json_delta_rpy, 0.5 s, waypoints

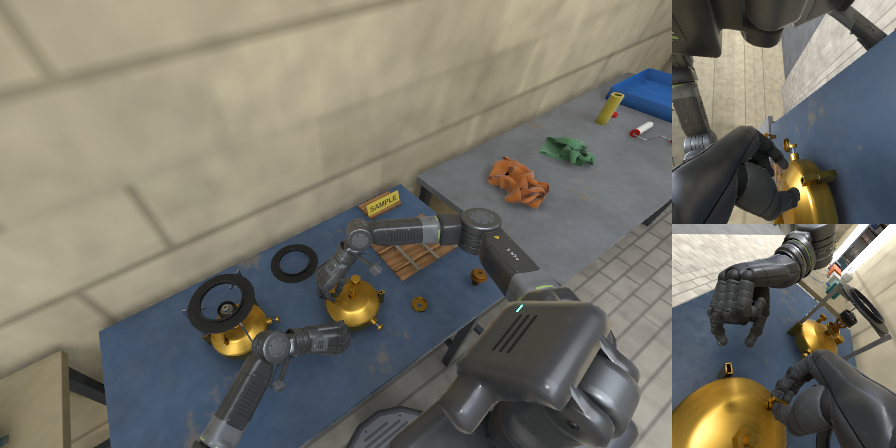R 465 -8 106, -1 -1 -100, 2 100 -1, 2, tips 15 38 124, 24 53 125, 6 56 125, -10 40 59, -21 40 53. L 364 41 97, 43 -57 -70, 76 65 -6, 15, tips 15 -26 125, 15 -68 125, 7 -43 74, -10 -40 66, -22 -39 60. Base. Camera 39 205 939, 59 -33 -74, -54 -84 -5

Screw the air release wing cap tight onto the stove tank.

{"right": {"position": {"x": 0.4, "y": 0.1, "z": -0.5}, "rotation": {"roll": 0.3, "pitch": -0.3, "yaw": -46.3}, "grip": 0.01, "thumb": {"thumb_x": 1.3, "thumb_y": 10.3, "thumb_z": -3.6}, "index": {"index_x": -1.4, "index_y": -5.5, "index_z": -2.1}, "middle": {"middle_x": -0.4, "middle_y": -5.9, "middle_z": -2.7}, "ring": {"ring_x": 0.0, "ring_y": 1.4, "ring_z": -2.6}, "little": {"little_x": 0.4, "little_y": 0.0, "little_z": -0.7}}, "left": {"position": {"x": -0.1, "y": -0.2, "z": -0.2}, "grip": 0.16, "thumb": {"thumb_x": -0.7, "thumb_y": -0.7, "thumb_z": 0.0}, "index": {"index_x": -0.4, "index_y": 1.3, "index_z": -0.1}, "middle": {"middle_x": -0.1, "middle_y": -0.1, "middle_z": 0.2}, "ring": {"ring_x": 0.0, "ring_y": 0.0, "ring_z": -0.5}, "little": {"little_x": 0.2, "little_y": 0.0, "little_z": 0.0}}, "base": {"forward": 0.0, "left": -0.4, "turn_left": 0.0}}
